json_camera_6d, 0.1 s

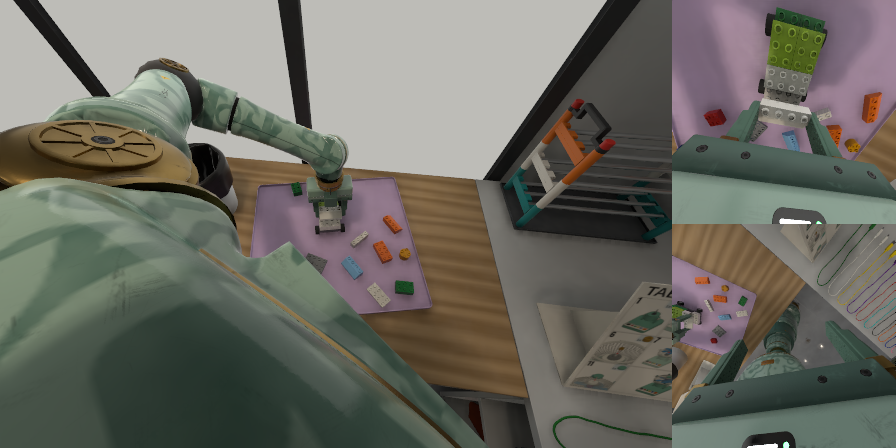R 346 32 175, 0 56 83, 68 61 -41, 110. L -16 -35 710, 0 56 83, 100 -7 5, 63. Base. Head 47 56. Camera 685, 0 -56 -83
{"right": {"position": [0.346, 0.032, 0.175], "rotation": [0.734, -0.562, 0.381, 0.679, 0.609, -0.410], "gripper": 0.110}, "left": {"position": [-0.016, -0.035, 0.710], "rotation": [-0.088, -0.827, 0.555, 0.996, -0.074, 0.047], "gripper": 0.063}, "base": [0.000, 0.000, 0.000], "head": [0.825, 0.980]}

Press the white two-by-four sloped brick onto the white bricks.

{"right": {"position": [0.346, 0.032, 0.175], "rotation": [0.734, -0.562, 0.381, 0.679, 0.609, -0.410], "gripper": 0.110}, "left": {"position": [-0.017, -0.033, 0.714], "rotation": [-0.090, -0.829, 0.552, 0.996, -0.077, 0.047], "gripper": 0.051}, "base": [0.000, 0.000, 0.000], "head": [0.827, 0.980]}
